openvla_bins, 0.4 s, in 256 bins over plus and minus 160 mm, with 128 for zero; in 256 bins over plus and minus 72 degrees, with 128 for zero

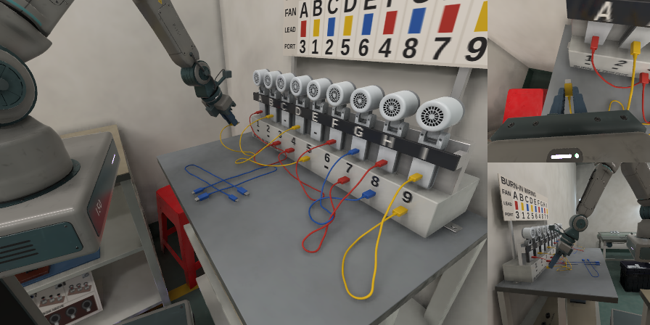R -42 -150 903, 45 52 72, 70 30 -65, 15. Camera 1173, -7 -88 -46

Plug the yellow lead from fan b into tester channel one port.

160 145 144 130 146 137 1
